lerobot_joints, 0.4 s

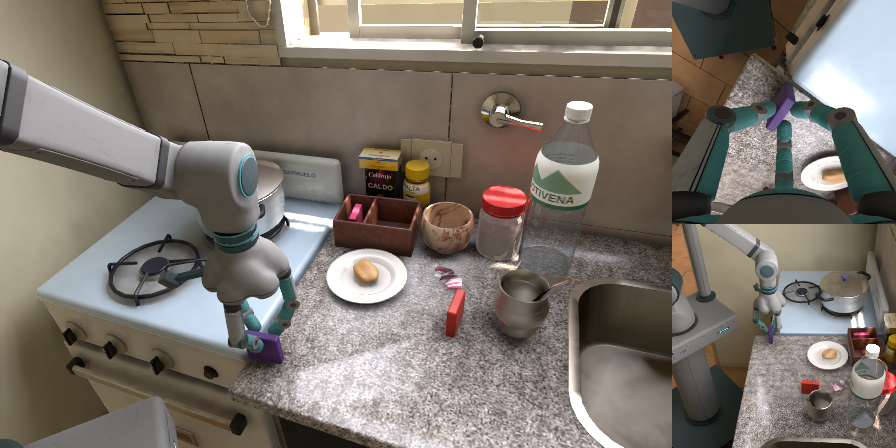R joints -53 -12 27 116 0 48 2, 308 270 61, 0 0 -100, 63 78 0, 21, tips 0 -23 179, 17 10 179, -16 10 180. Camera 267 -251 608, 27 77 -58, 92 -39 -9
{"j1.pos": -53.1, "j2.pos": -11.9, "j3.pos": 27.4, "j4.pos": 116.3, "j5.pos": 0.0, "j6.pos": 48.4, "j7.pos": 1.8, "grip.pos": 11, "thumb_x.pos": 0.0, "thumb_y.pos": -22.8, "thumb_z.pos": 179.4, "index_x.pos": 17.1, "index_y.pos": 10.3, "index_z.pos": 179.3, "middle_x.pos": -15.6, "middle_y.pos": 9.6, "middle_z.pos": 179.9}

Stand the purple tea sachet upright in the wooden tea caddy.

{"j1.pos": -53.1, "j2.pos": -13.9, "j3.pos": 25.7, "j4.pos": 116.4, "j5.pos": 0.0, "j6.pos": 51.6, "j7.pos": 0.8, "grip.pos": 9, "thumb_x.pos": 0.0, "thumb_y.pos": -21.6, "thumb_z.pos": 178.4, "index_x.pos": 12.1, "index_y.pos": 7.3, "index_z.pos": 178.8, "middle_x.pos": -14.7, "middle_y.pos": 8.4, "middle_z.pos": 178.2}
